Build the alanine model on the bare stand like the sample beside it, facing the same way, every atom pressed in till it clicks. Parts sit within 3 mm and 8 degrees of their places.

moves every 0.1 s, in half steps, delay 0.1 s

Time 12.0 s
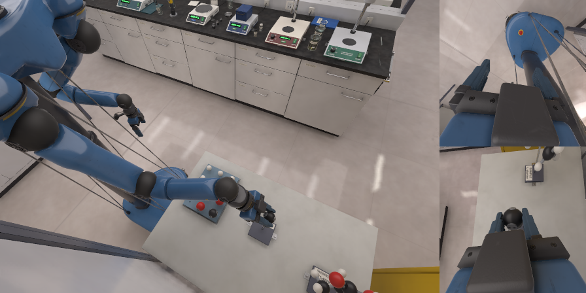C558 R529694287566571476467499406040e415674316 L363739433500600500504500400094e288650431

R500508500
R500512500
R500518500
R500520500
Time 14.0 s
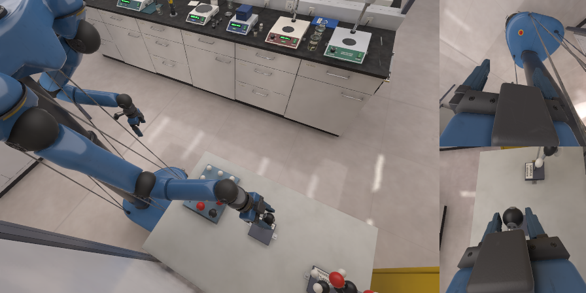C558 R529698288566571476467499406053e414674317 L363738433500600500505500400094e288650431

R496496502
R490490502
R483482506
R476480508
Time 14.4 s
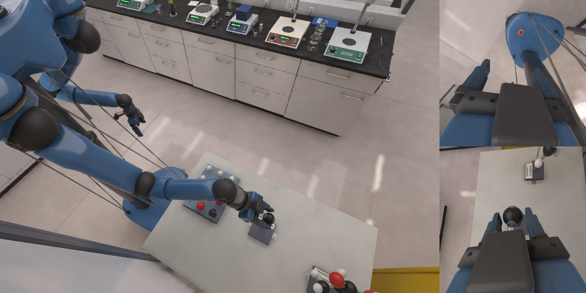C558 R527695288566571476467499406053e413675317 L363738433500600500504500400094e288650431

R461496513500496503500
R446514521502490504500
R428528528502482507500
R417534537503476511500
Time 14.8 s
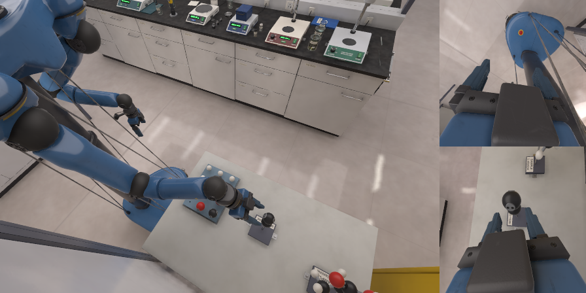C558 R516697293566573482474499403053e403680318 L363739433500600500504500400094e288650431

R410542545503466517500
R406548552502454521500
R406556557499446521500
R409562557498442523500
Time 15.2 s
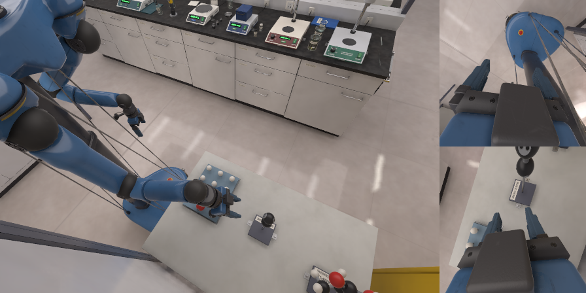C558 R493709305555583505511498401053e388685320 L363738433500600500504500400094e288650431

R413568556497442521500
R419572553495444520500
R437572542496456516500
R460566531498470511500
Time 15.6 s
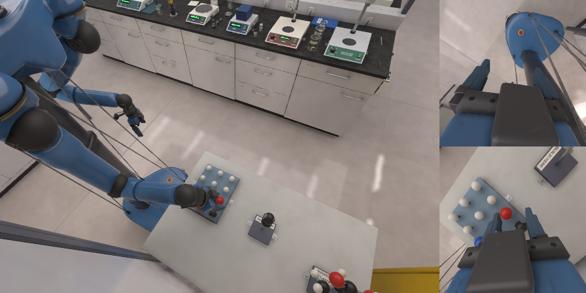C558 R478725315539590520546499411053e379687323 L363738433500600500504500400094e288650431

R484550520499484507500
R500536511500494503500
R506520505
R503510503
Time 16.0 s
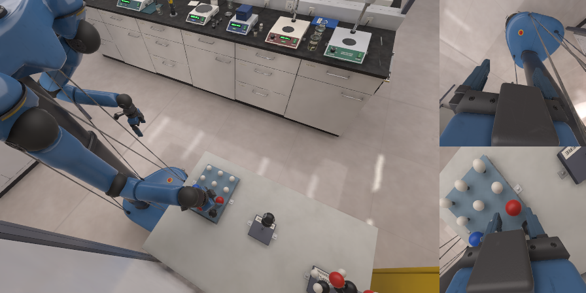C558 R477731318536591522551500414053e378687323 L363739433500600500504500400094e288650431

hold
hold
hold
hold
R501500499
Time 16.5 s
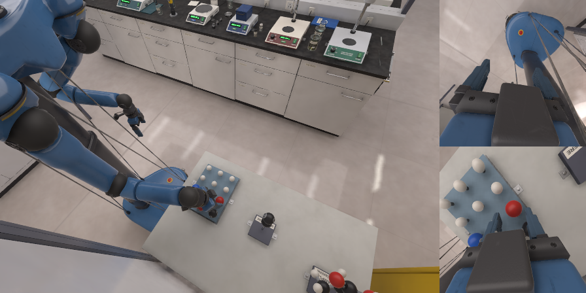C558 R477732318537590522551500414053e378687323 L363739433500600500504500400094e288650431

hold
hold
hold
R506514503499500501500
R513530504
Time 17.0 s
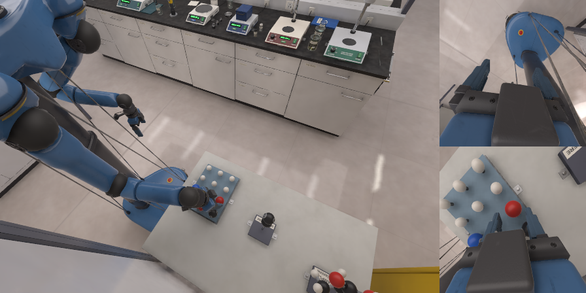C558 R477732318537591522551500414053e379687323 L363739433500600500504500400094e288650431

R516536506
R514532508
R510524507
R506516503500500500460
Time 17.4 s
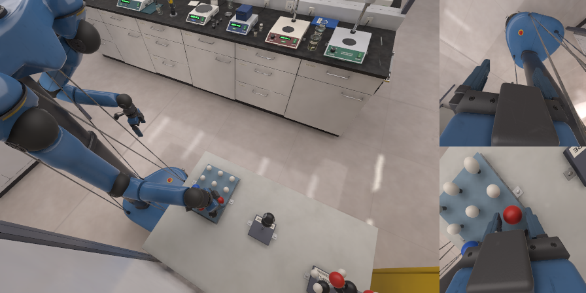C558 R480740319536591521551500414053e381687323 L363739433500600500505500400094e288650431

R501506501500500500460
R500500500500500500460
R500500500500500500460
R500498500500500500490
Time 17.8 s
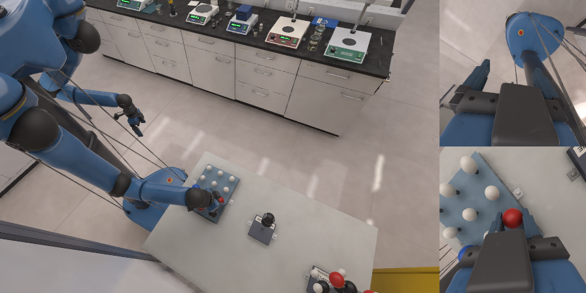C558 R481741320536591521551500414040e382687323 L363739433500600500504500400094e288650431

R500490500500500500490
R500482500500500500490
R500472500
R501462499499498499500
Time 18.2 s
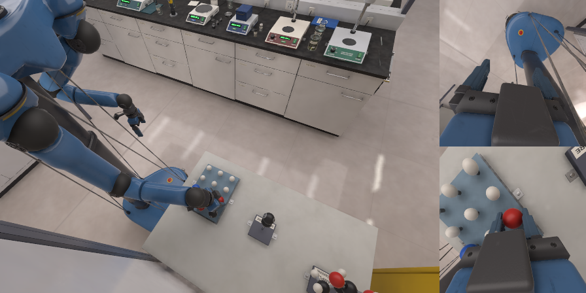C558 R481738320536591521551500414040e382687323 L363739433500600500505500400094e288650431

R508456494491486495500
R517450488483474492500
R523438481474464490500
R529424475467458489500
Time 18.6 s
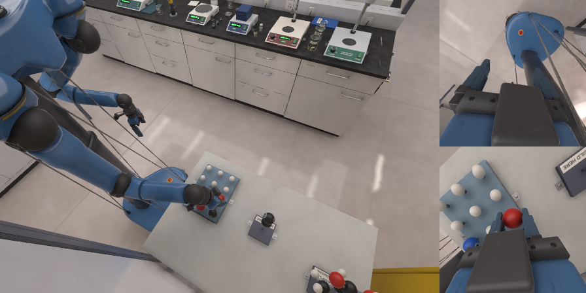C558 R483728318537591518562490422040e385686322 L362739433500600500505500400094e288650431

R529410472461452489500
R530404471459450489500
R531410472459450489500
R532418475460450487500
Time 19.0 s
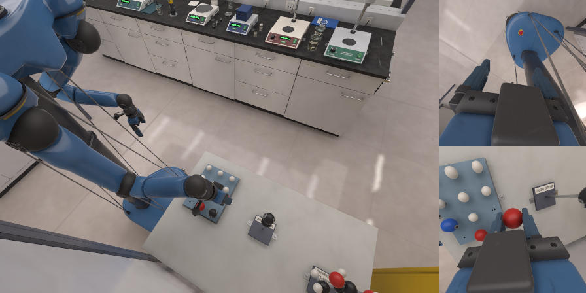C558 R491706311542591504584463461040e394684321 L363739433500600500504500400094e288650431

R533430476458448486500
R535442477458448486500
R537450477460448487500
R539456476460448487500
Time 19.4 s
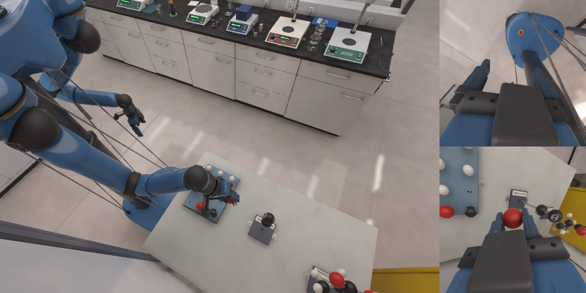C558 R497694306550587495587450503040e400682320 L363739433500600500504500400094e288650431

R544464476457448488500
R547472476459450489500
R550482473463458490500
R550496473470468494500
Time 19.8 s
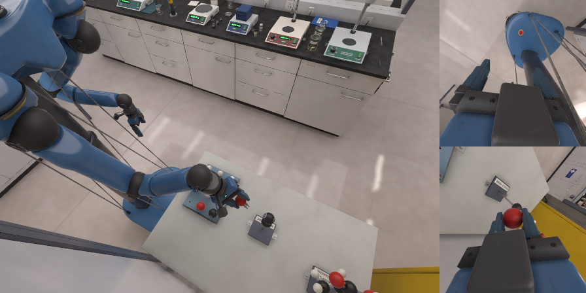C558 R509686300560579490570453554040e405679319 L363739433500600500504500400094e288650431

R543506477483482495500
R529512483494492497500
R515510490
R507506495
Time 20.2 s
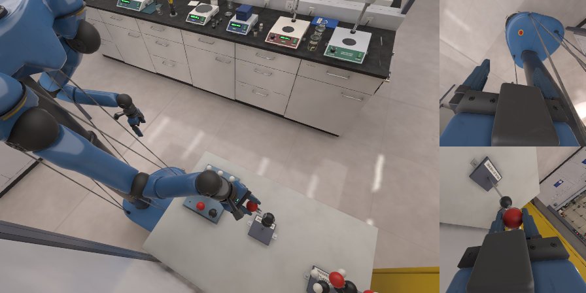C558 R515688296563577489564457564040e408678317 L363739433500600500504500400094e288650431

hold
R500500500
hold
hold
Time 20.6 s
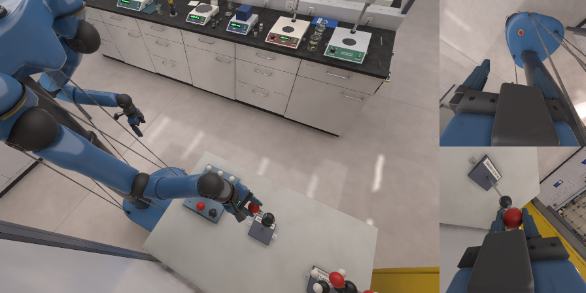C558 R516689296563577489564457563040e408677317 L363739433500600500504500400094e288650431

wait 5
R500498503
hold
hold
hold
R503502497497500500500
